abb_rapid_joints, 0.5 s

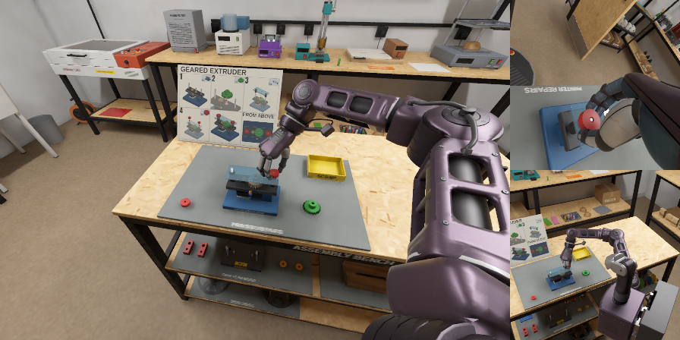R joints 108 59 -110 84 136 -78 -81, 473 -242 129, 0 0 -100, -15 99 0, 24, tips 13 21 104, 20 58 105, 6 58 105, -8 35 47, -18 35 43. Torso joints 604. Base. Head -24 42. Camera 128 -36 493, 68 -30 -67, -40 -92 0
MoveAbsJ [107.7,58.6,-110.3,83.9,136.2,-78.0,-80.7], vmax, fine, tool0;
g_MoveTo 24.1;
Set_thumb [13.3,21.1,104.4];
Set_index [20.5,57.9,105.3];
Set_middle [5.6,57.9,105.3];
Set_ring [-8.5,35.4,47.5];
Set_little [-18.1,34.8,42.8];
Set_torso [604.5];
Set_base [0.0,0.0,0.0];
Set_head [-23.7,41.7];

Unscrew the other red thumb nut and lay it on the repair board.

MoveAbsJ [124.5,70.8,-125.2,112.2,100.7,-47.0,-3.2], vmax, fine, tool0;
g_MoveTo 31.6;
Set_thumb [12.9,18.0,104.3];
Set_index [20.1,61.1,105.2];
Set_middle [5.5,62.1,105.2];
Set_ring [-8.4,34.3,50.5];
Set_little [-17.6,32.8,45.8];
Set_head [-23.5,41.8];
